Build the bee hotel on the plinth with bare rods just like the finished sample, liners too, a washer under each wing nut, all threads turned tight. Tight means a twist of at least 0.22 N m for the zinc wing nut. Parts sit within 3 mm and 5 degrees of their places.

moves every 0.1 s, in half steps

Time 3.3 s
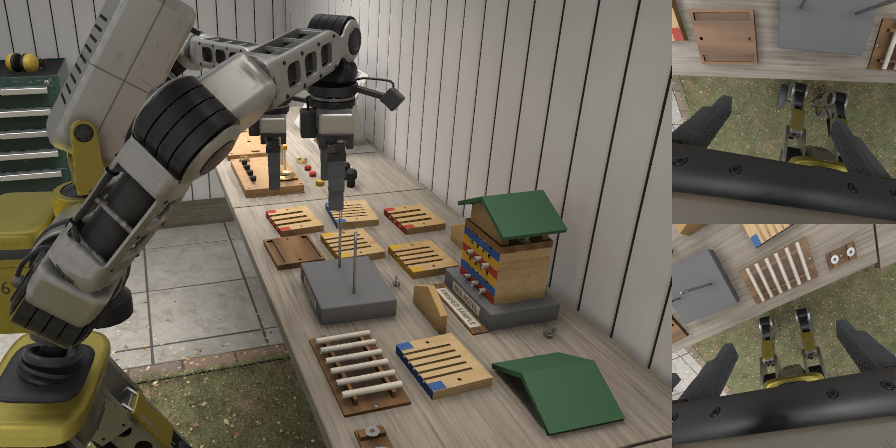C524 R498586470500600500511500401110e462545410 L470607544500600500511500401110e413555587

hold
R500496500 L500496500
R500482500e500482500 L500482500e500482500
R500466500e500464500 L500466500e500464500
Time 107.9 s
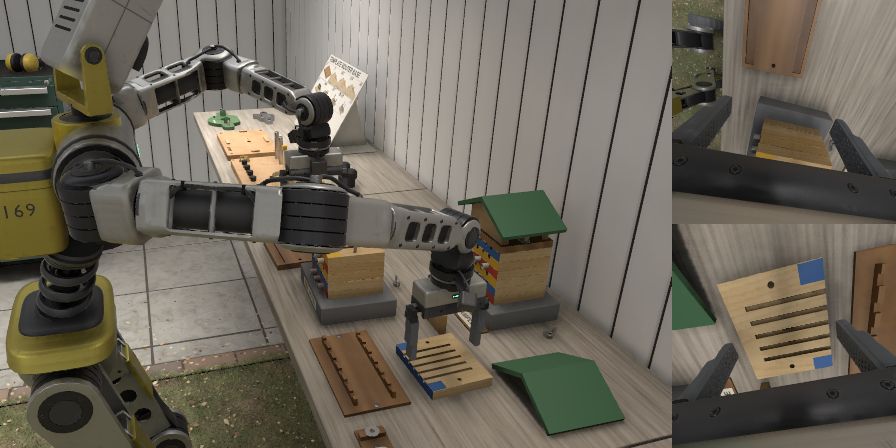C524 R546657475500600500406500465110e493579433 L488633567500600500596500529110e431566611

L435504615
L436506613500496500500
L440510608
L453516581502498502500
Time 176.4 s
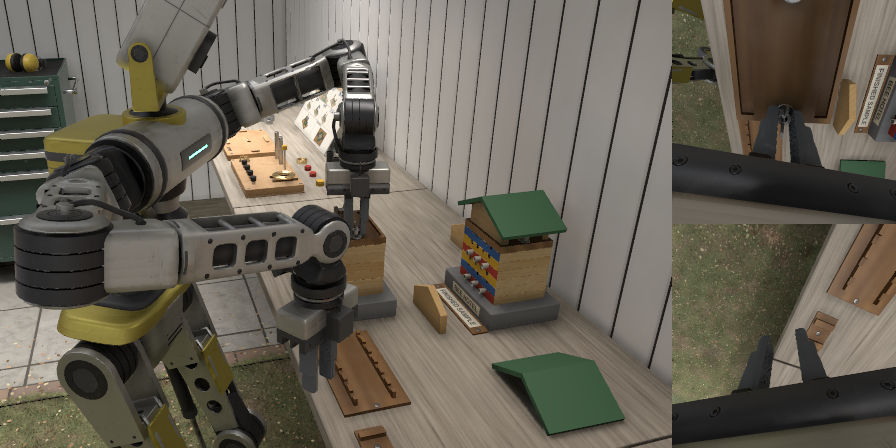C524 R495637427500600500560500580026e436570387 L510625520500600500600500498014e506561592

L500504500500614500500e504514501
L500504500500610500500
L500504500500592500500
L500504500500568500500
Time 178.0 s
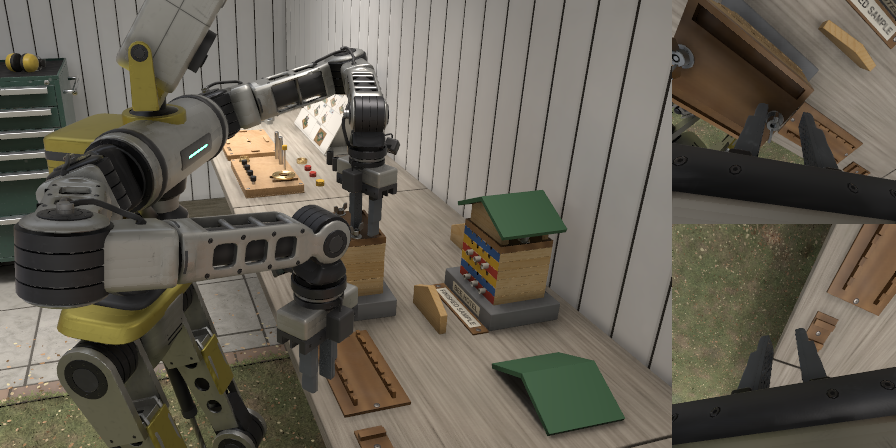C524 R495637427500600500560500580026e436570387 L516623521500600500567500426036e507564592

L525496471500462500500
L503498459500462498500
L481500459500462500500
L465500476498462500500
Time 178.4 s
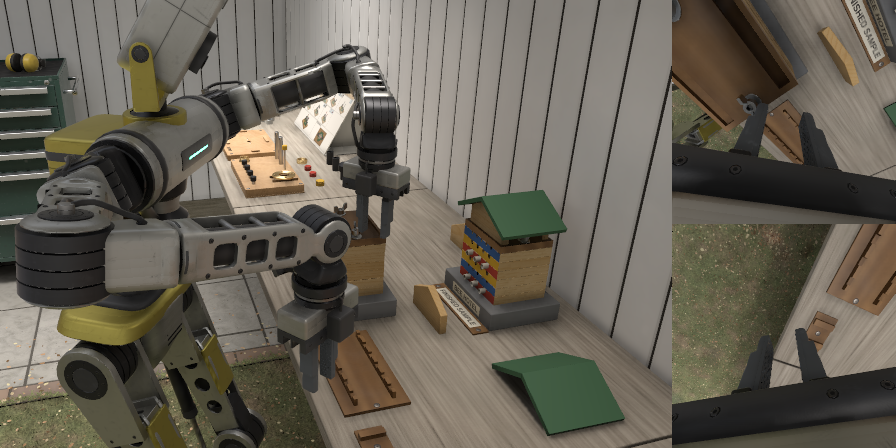C524 R495637427500600500560500580026e436570387 L517622514500600500585500448036e508562585

L462500503500462500500
L474500535500464500500
L489502553500464500500
L510502557500462500500
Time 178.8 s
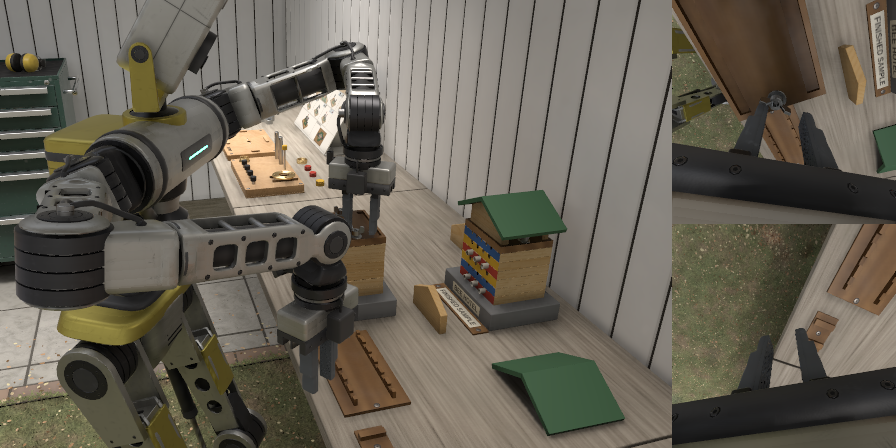C524 R495637427500600500560500580026e436570387 L512622519500600500596500473036e506561591

L531502549500462500500
L540500519500462500500e494496511
L537500490500462500500e505490483
L524500465500464500500
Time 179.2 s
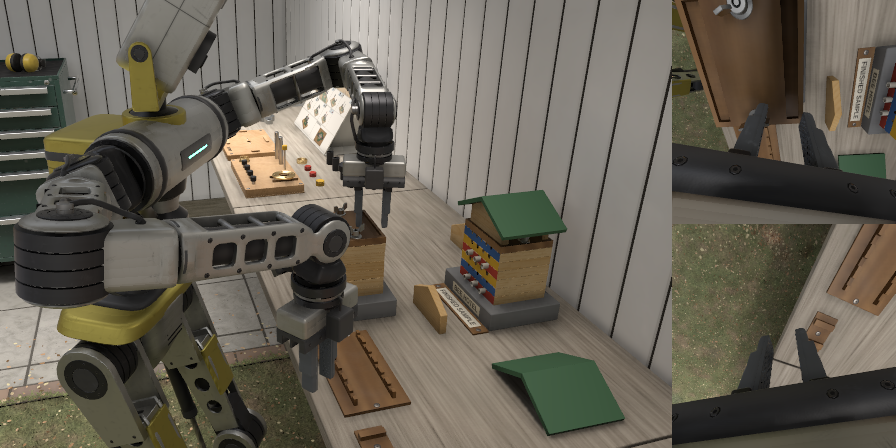C524 R495637427500600500560500580026e436570387 L518623524500600500600500501036e505561594

L504502455500464500500
L481500463500462500500
L465500486500462500500
L458500517500462500500
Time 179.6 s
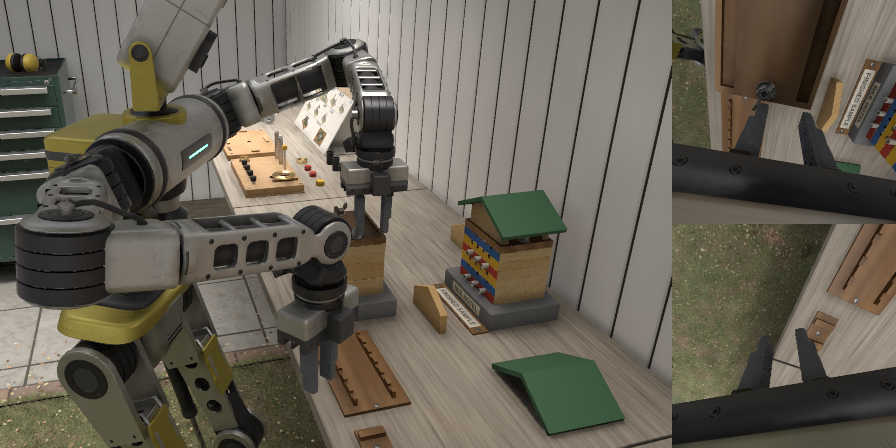C524 R495637427500600500560500580026e436570387 L516623518500600500596500528035e507559589

L460500539500462500500
L477500553500464500500
L497502555500464502500
L522502535500462502500
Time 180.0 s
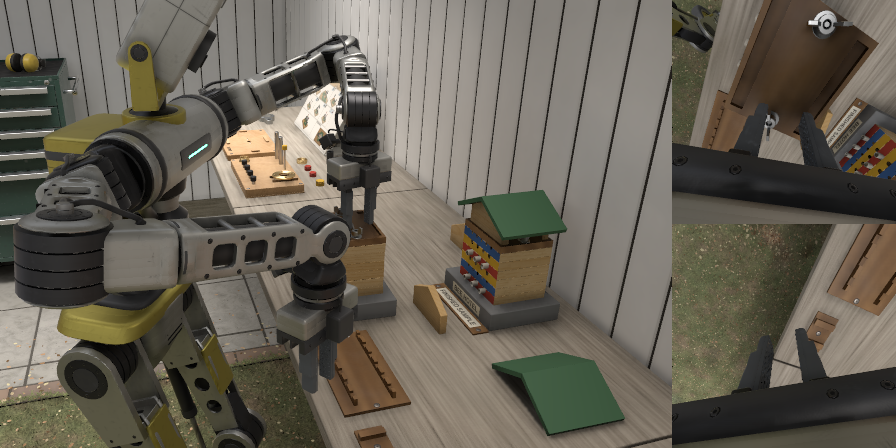C524 R495637427500600500560500580026e436570387 L511623527500600499585500553036e503559598

L538500510502462500500
L540500483502462500500e510492474
L528500465500462500500e513486459
L505500461500462498500
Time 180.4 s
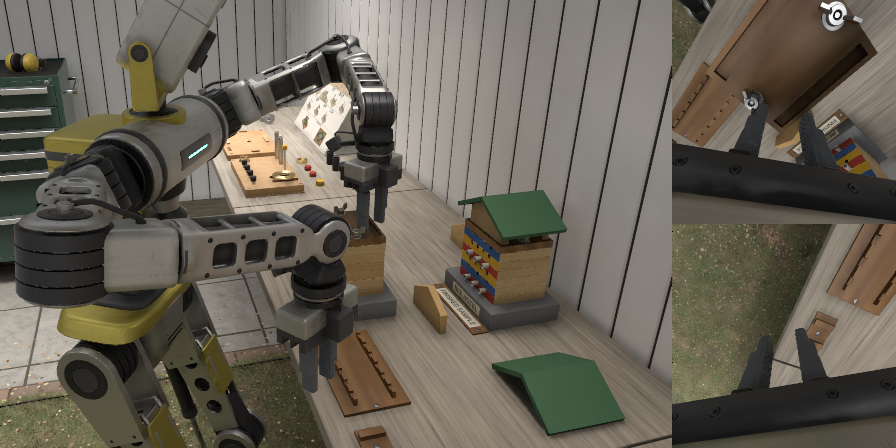C524 R495637427500600500560500580026e436570387 L518623525499600500566500575036e504558595

L476500470500464498500
L454500490500464498500
L443500510500464500500
L451500531500462502500
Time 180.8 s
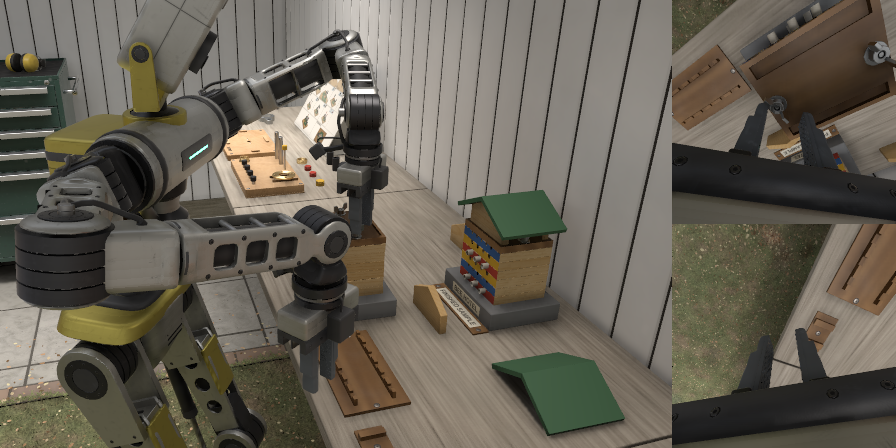C524 R495637427500600500560500580026e436570387 L511623522501600500543499590036e503555593

L469502544498462502500
L503502540500462500500
L529502529502464500500
L543500505500464500500
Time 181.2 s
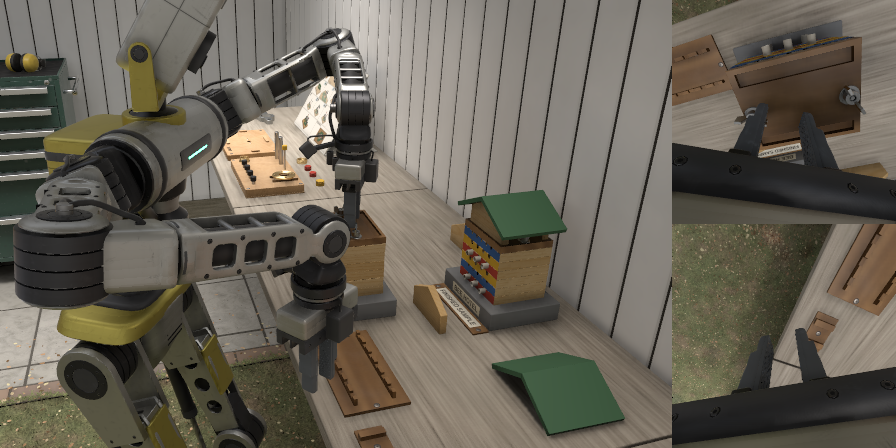C524 R495637427500600500560500580026e436570387 L509623530500600500517500599036e500556600

L542500485500462500500
L521500468500462500500e514486461
L493502461500462500500e511480459
L466500465500462498500
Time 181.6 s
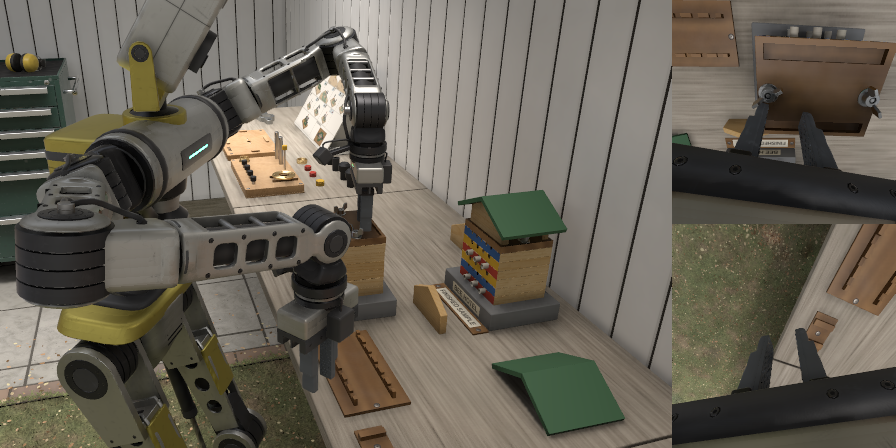C524 R495637427500600500560500580026e436570387 L514623525500600500489500599035e502553594

L451500474500466500500
L473500482498480500500
L506500489
L517502493
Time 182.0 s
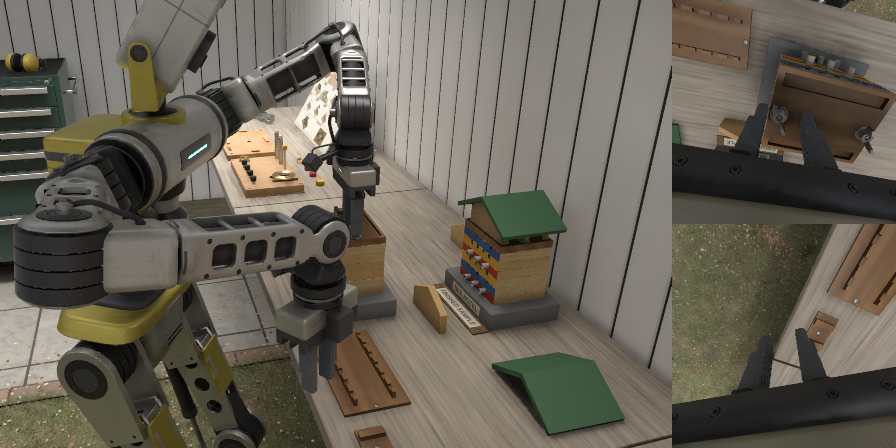C524 R495637427500600500560500580026e436570387 L509623521501600500473500596036e503551591

L508502497500500502500
hold
L500498500500500500496
hold
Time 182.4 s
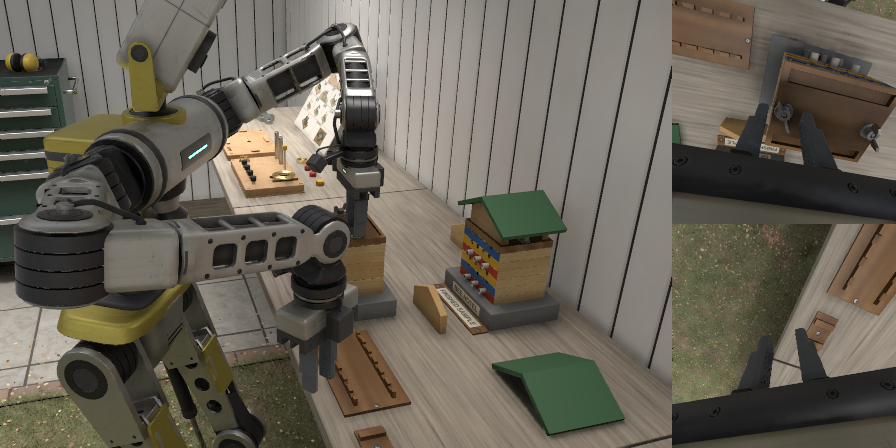C524 R495637427500600500560500580026e436570387 L510623520500600500472500596032e503552590

L500500500500500500496
hold
L500500500500500500496
hold
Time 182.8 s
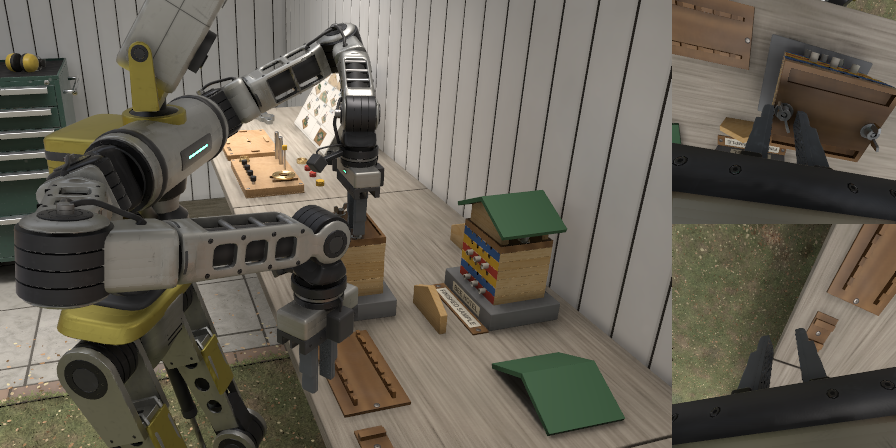C524 R495637427500600500560500580026e436570387 L510623520500600500472500596024e503552590

L500500500500500500496
hold
L500500500500500500496
hold
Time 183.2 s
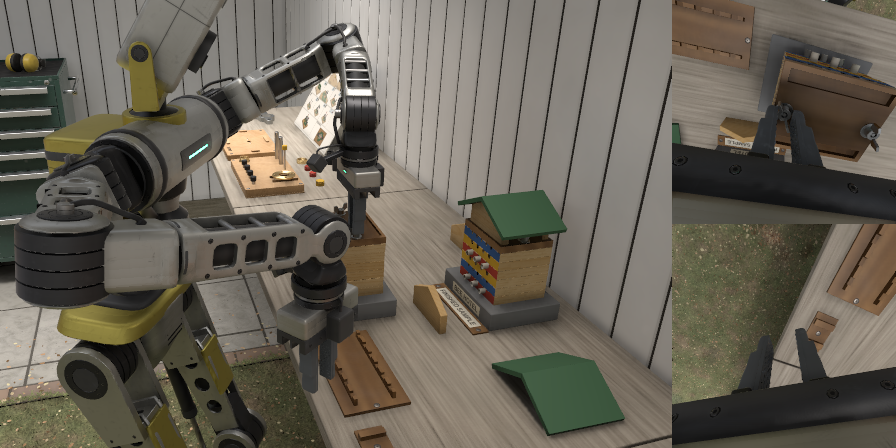C524 R495637427500600500560500580026e436570387 L510623520500600500472500596016e503552590

L500500500500500500496
hold
L500500500500500500497
hold
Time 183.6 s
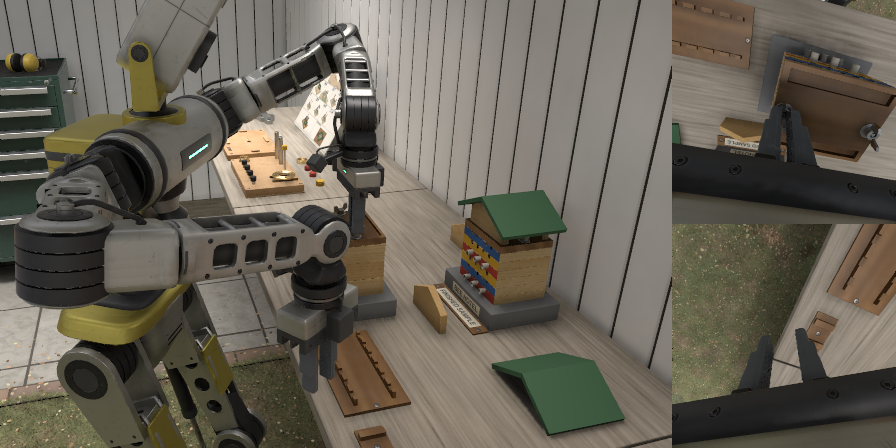C524 R495637427500600500560500580026e436570387 L510623520500600500472500596008e503552590

L500500500500500500497
hold
hold
hold
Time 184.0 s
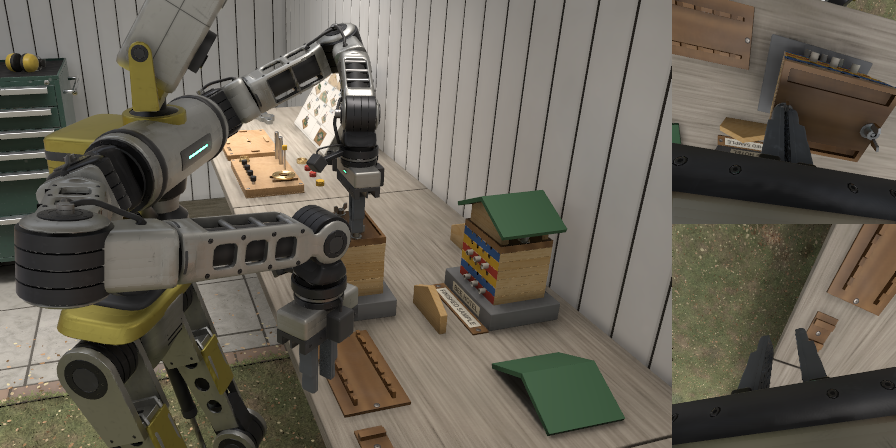C524 R495637427500600500560500580026e436570387 L510623520500600500472500596003e503552590

L500500500500524500497
L500500500500550500500
L500500500500578500500
L500500500500600500505e505514503
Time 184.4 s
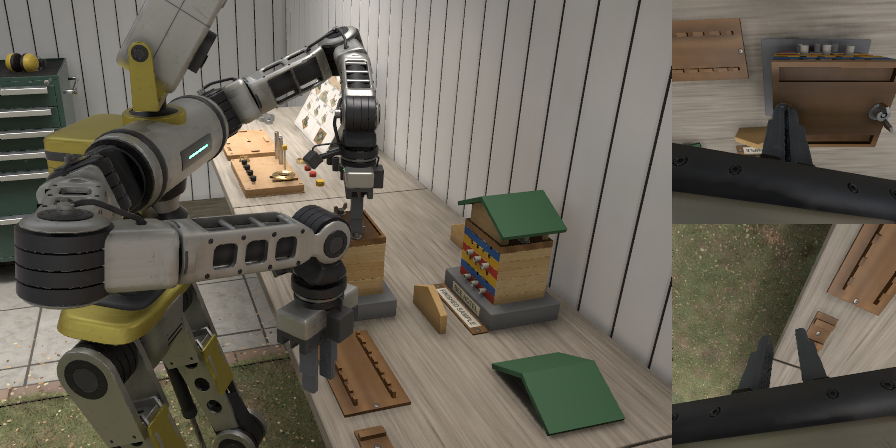C524 R495637427500600500560500580026e436570387 L510623520500600500506500600002e504554591

L500500500500612500500
L500500500500614500500
L500500500498616500500
L500500500498616500500e503514506
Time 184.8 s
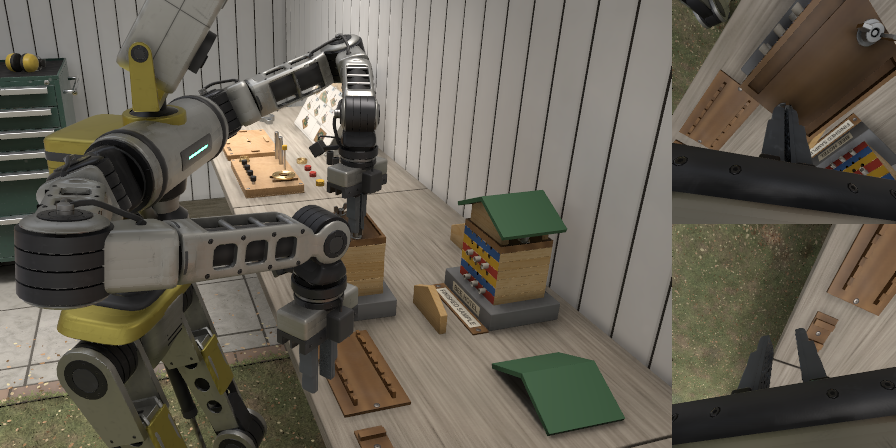C524 R495637427500600500560500580026e436570387 L510623520500600500577500564002e505558592

L500500500500616500500
L500500500500616498500
L500500500500616500500
L500500500500616500500e504512499
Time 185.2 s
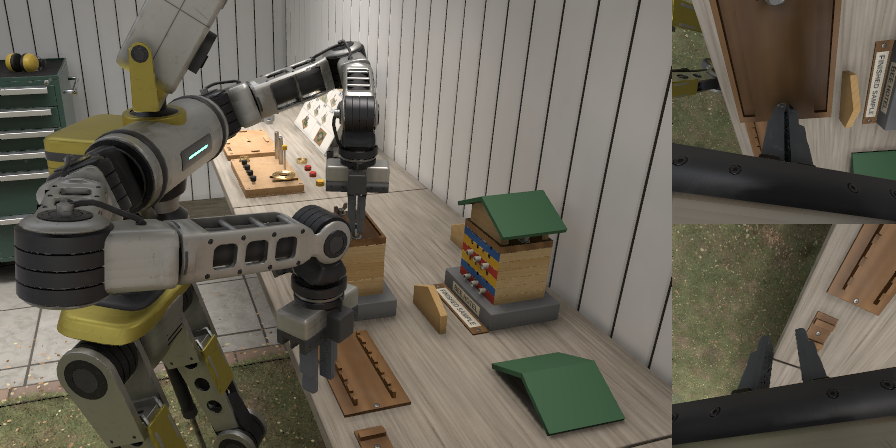C524 R495637427500600500560500580026e436570387 L510624520500600500599500485003e506561592

L500500500500616500500
L500500500500614500505
L500500500500604500500
L500500500500594500505e502508500
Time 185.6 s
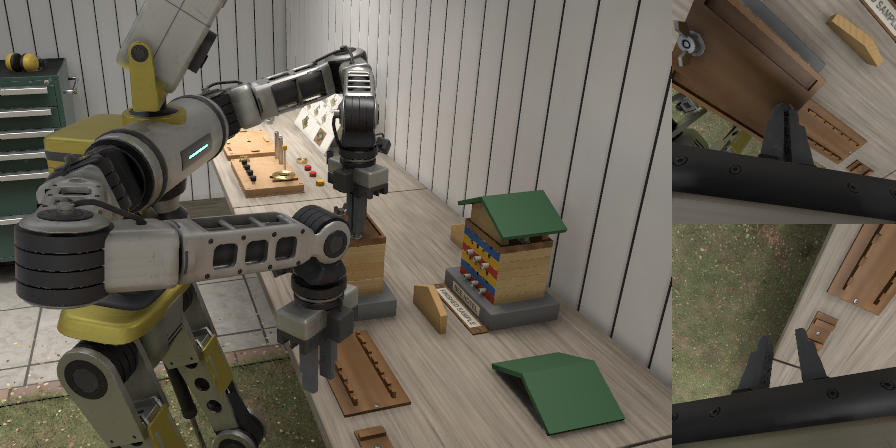C524 R495637427500600500560500580026e436570387 L510624520500600500559500419004e507564592

L500500500500580500500
L500498500500566502505
L500498500500550502500
L500500500500536500505
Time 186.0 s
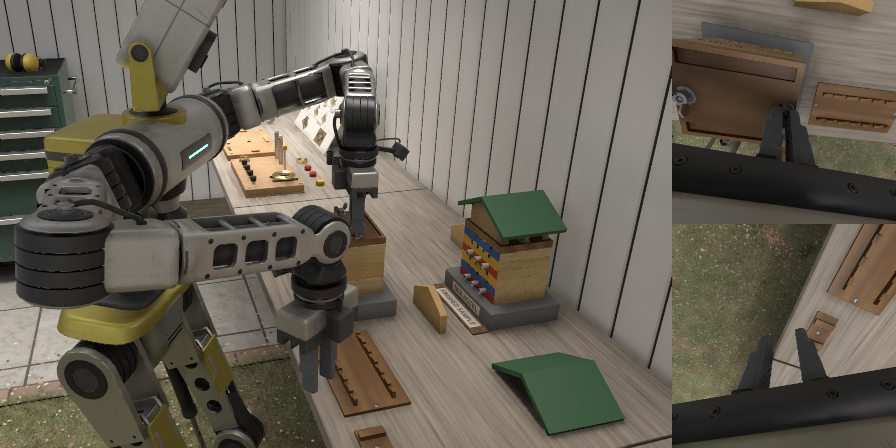C524 R495637427500600500560500580026e436570387 L510624520500600500516500401006e507565592

L500500500500522500500
L500500500500510500505
hold
hold
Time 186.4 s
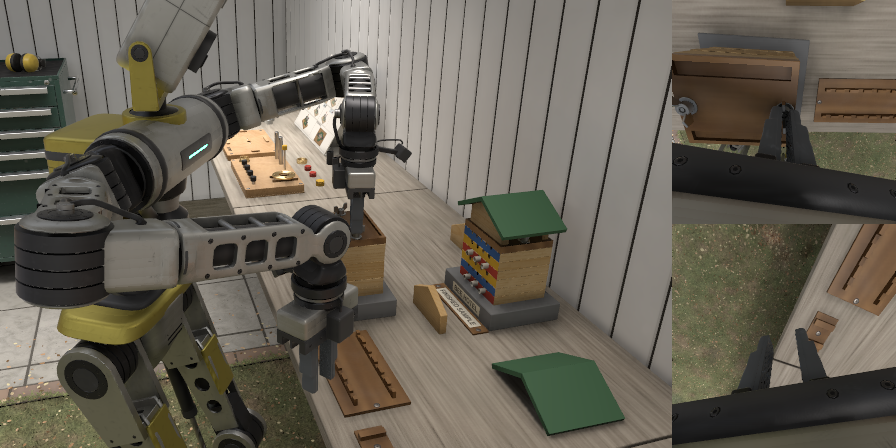C524 R495637427500600500560500580026e436570387 L510624520500600500508500400007e507566592

L500500500500504500519
hold
hold
hold
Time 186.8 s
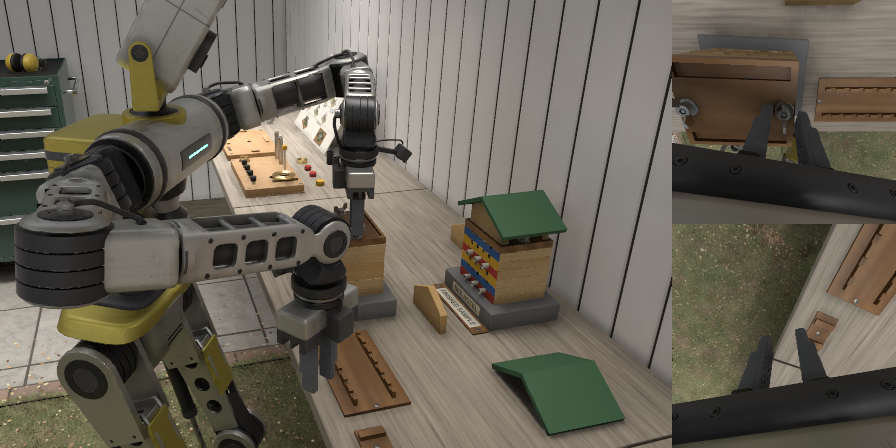C524 R495637427500600500560500580026e436570387 L510624521500600500507500400026e507566592

L500486500
L500464500
L504448499500494500500
L510446498500482500500e491468497
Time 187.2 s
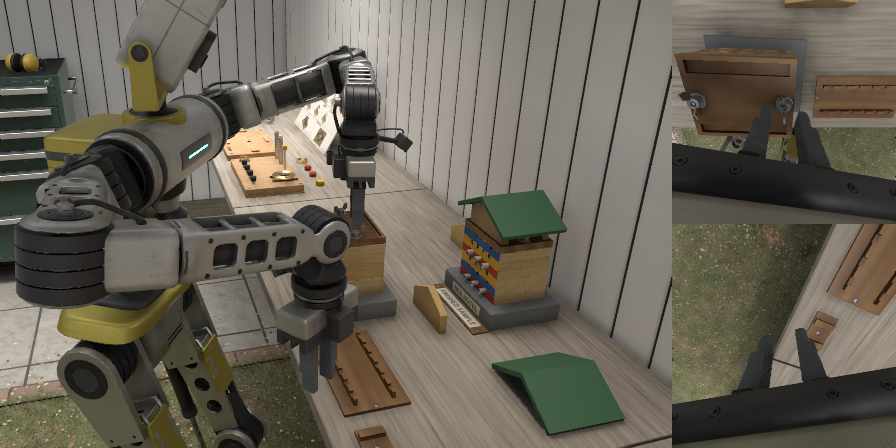C524 R495637427500600500560500580026e436570387 L510617520500600500508500400026e507563592

L526460496500464500504
L542488495500440500500
L554516493500422500500
L562538493500414500500
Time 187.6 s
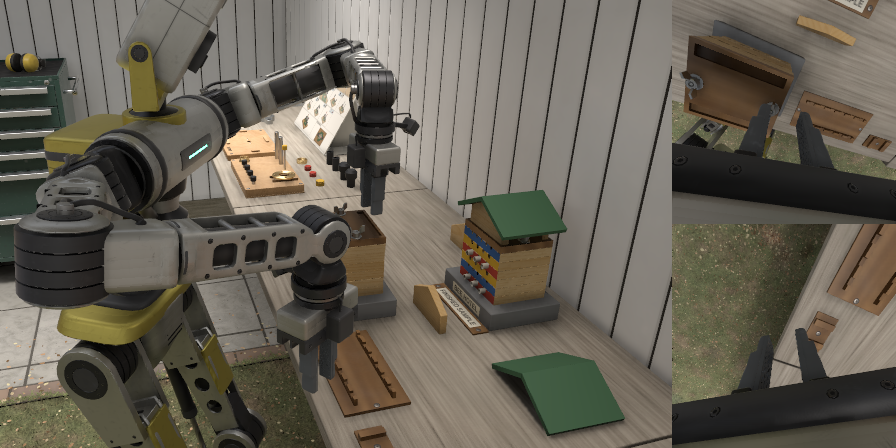C524 R495637427500600500560500580026e436570387 L518614519500600500547500412030e506560590

L564550493500410500500
L564558493500408500500e512516478
L563562491500408498500e513516471
L565566491500408498500e513520471
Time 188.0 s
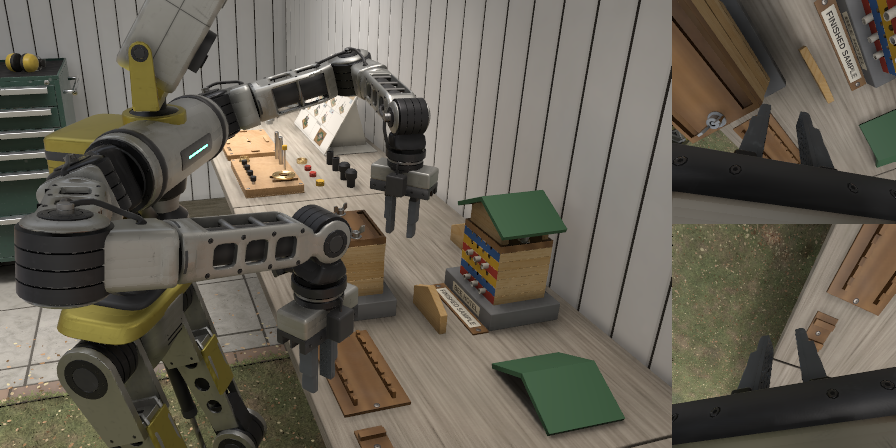C524 R495637427500600500560500580026e436570387 L532625518500600500592500460030e509564586

L563572491500410500500e515530469
L560578494500414500500
L548574496500430498500
L530560497500456498500
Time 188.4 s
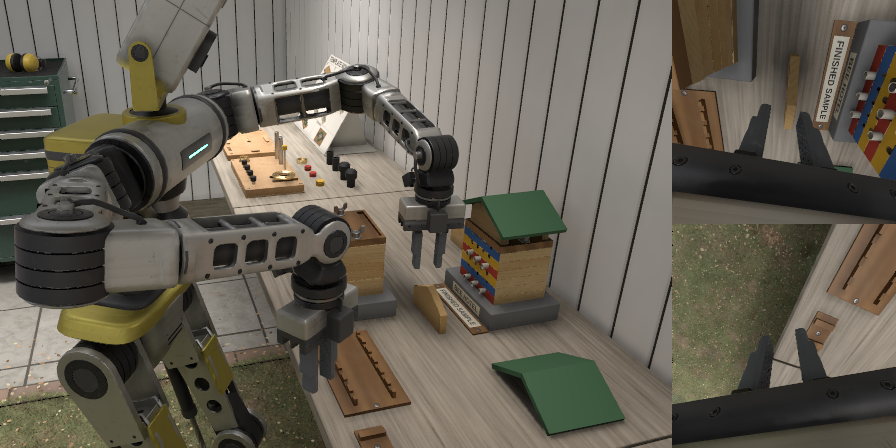C524 R495637427500600500560500580026e436570387 L544641516499600500598501520030e512571579

L514538498500478498500
L504518499
hold
L500500500
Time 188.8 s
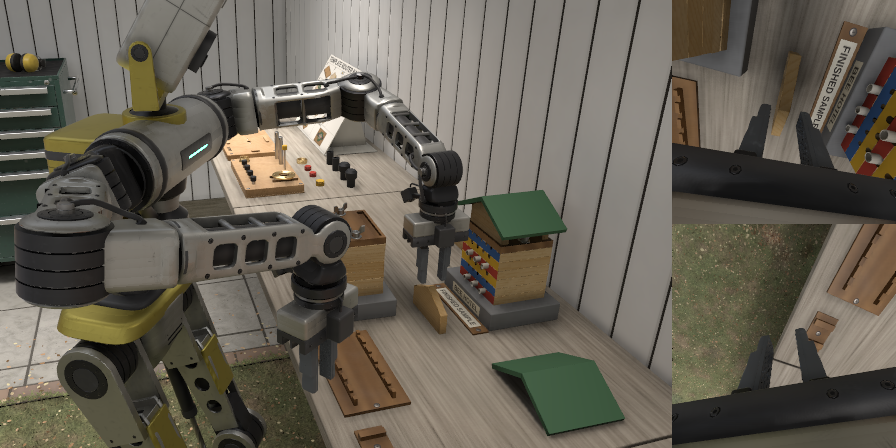C524 R495637427500600500560500580026e436570387 L546646516500600500595500530030e513574578

hold
L500510500
L500532498
L500548498
L502548500
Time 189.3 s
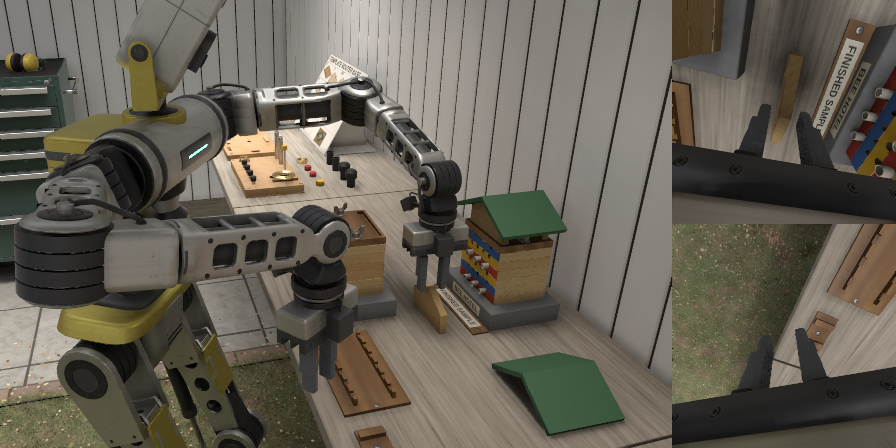C524 R495637427500600500560500580026e436570387 L546652516500600500595500530030e513577577

L500532500
L500514500500498500500
L500504500500498500478
hold
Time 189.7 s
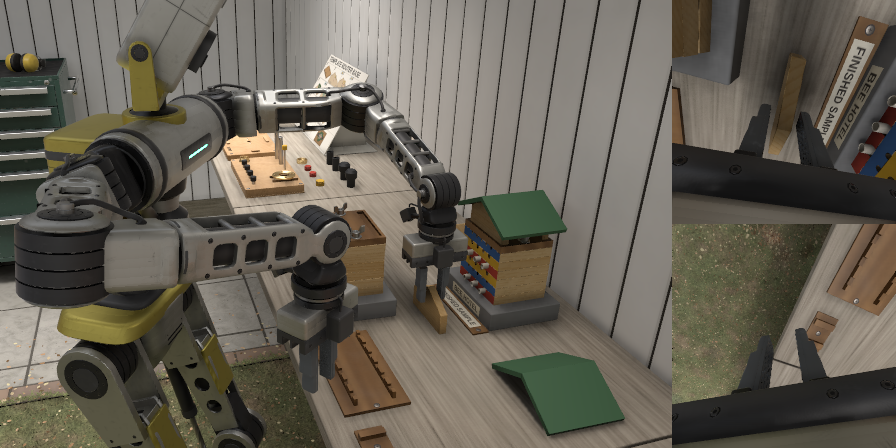C524 R495637427500600500560500580026e436570387 L546657516500600500595500531022e513579576

hold
hold
L500486500
L500466500
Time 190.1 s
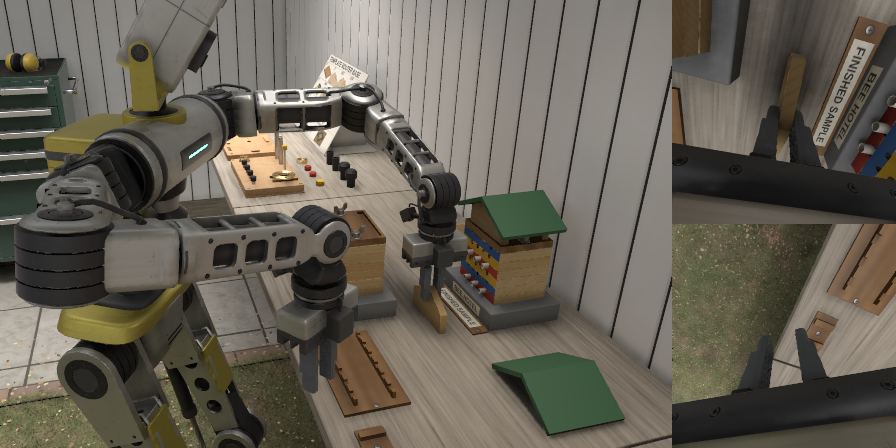C524 R495637427500600500560500580026e436570387 L546656516500600500595500530013e513579576

L498436500500500500504
L496408503
L491390506
L484386511502502498500
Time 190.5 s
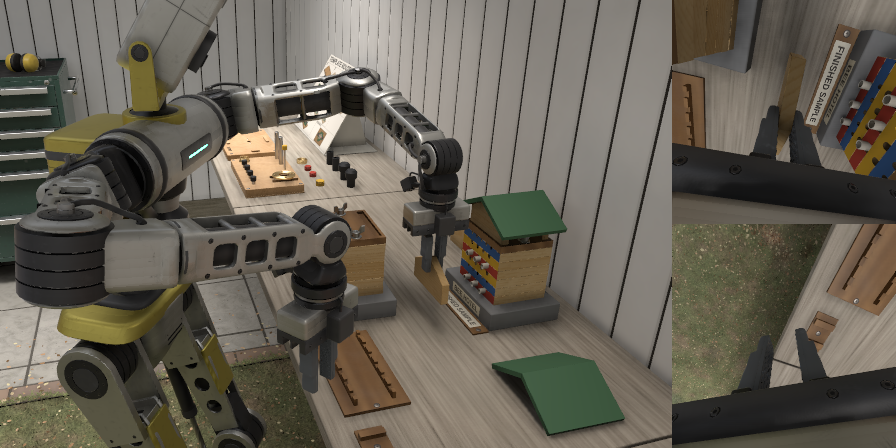C524 R495637427500600500560500580026e436570387 L546638516501600500595500530013e512570579

L471390519501502494500e479436532
L458396528501502492500
L440416539500502490500
L423442550502502487500
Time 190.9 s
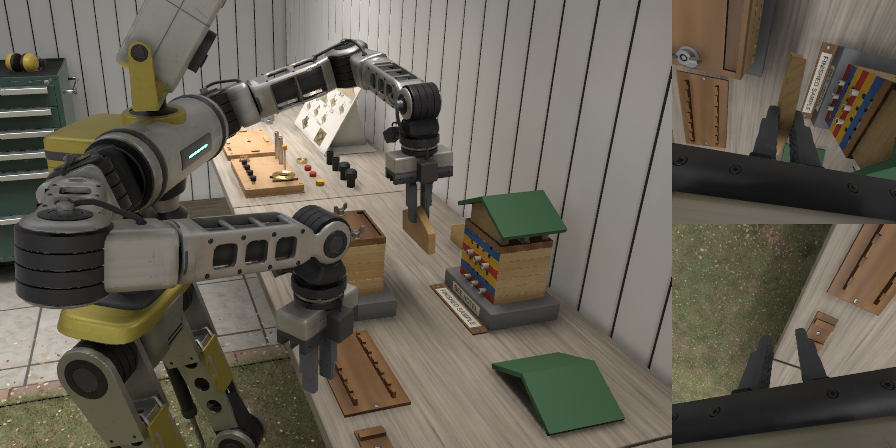C524 R495637427500600500560500580026e436570387 L537616522507600500596493529013e506558589

L414466555504502485500
L412482556503504483500
L425496548502504486500
L447508536501502492500
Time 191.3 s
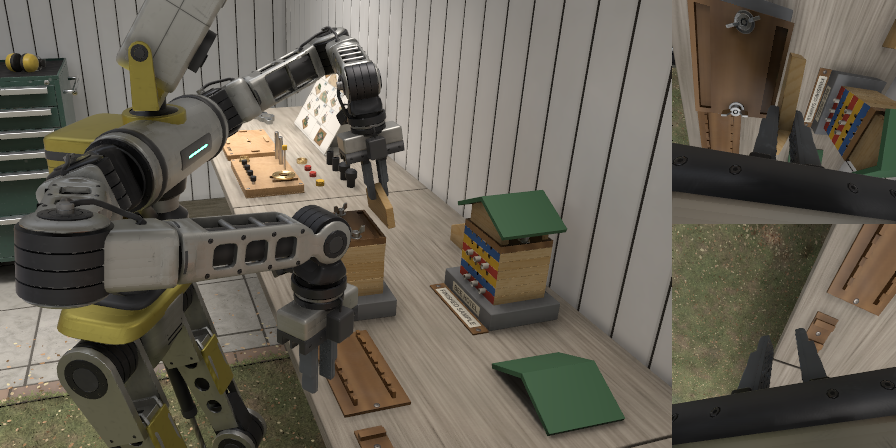C524 R495637427500600500560500580026e436570387 L519611533519598501595481526013e498555604

L469510520501500496500e483498521
L487506506
hold
L500502500
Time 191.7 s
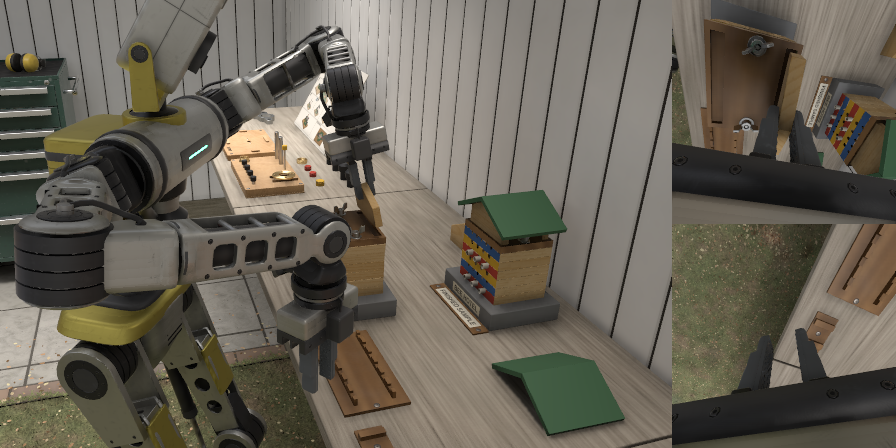C524 R495637427500600500560500580026e436570387 L515612536521598502594479526013e496555607

hold
L502504500
L502510500
L502516500
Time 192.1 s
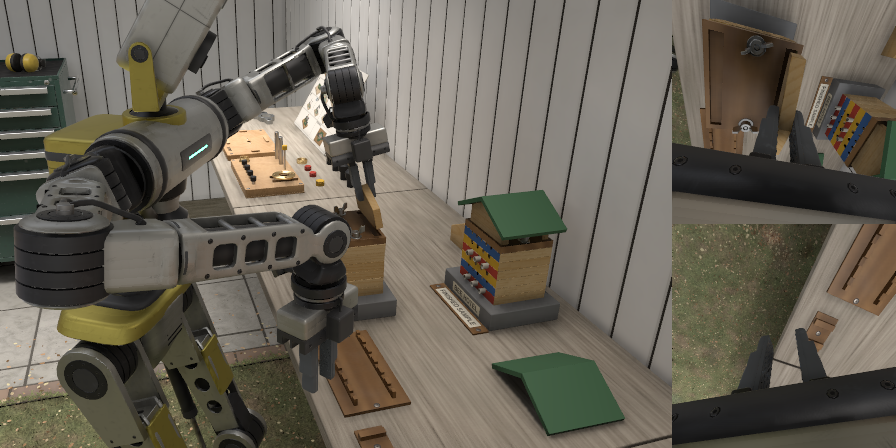C524 R495637427500600500560500580026e436570387 L515614536521598502594479526013e496556607

L500516500
L498512500
L498506502
L501502504
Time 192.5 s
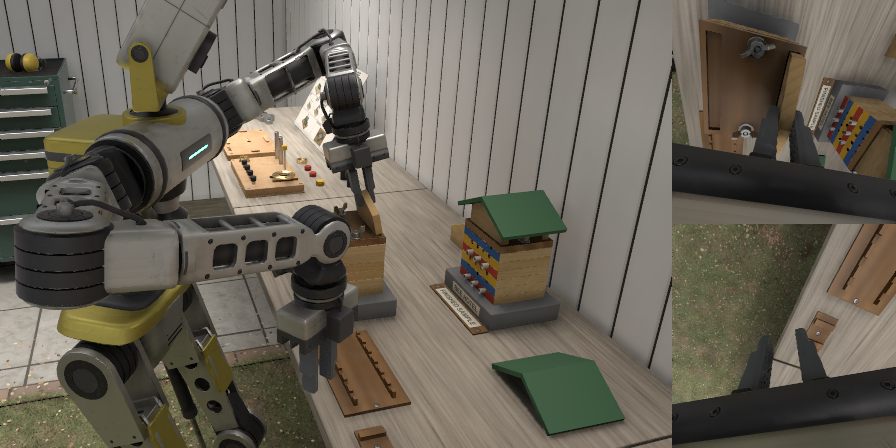C524 R495637427500600500560500580026e436570387 L515616536521598502594479526013e496557607

L501502504502500502500
L498504502504500501500
L498504498506500501500
L496504499
